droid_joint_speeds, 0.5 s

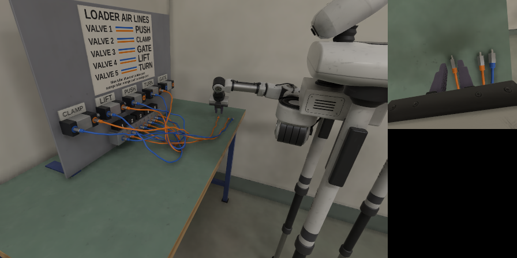R joints 92 95 -85 108 67 -96 94, 637 -400 49, 8 -49 -87, -99 -17 0, 22. Torso joints 564. Base. Camera 304 758 503, 36 -82 -44, -91 -41 2

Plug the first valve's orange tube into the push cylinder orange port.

[0.00, -0.08, -0.11, 0.01, -0.10, 0.07, 0.04, 0.80, 0.001, 0.000, 0.000, 0.000]
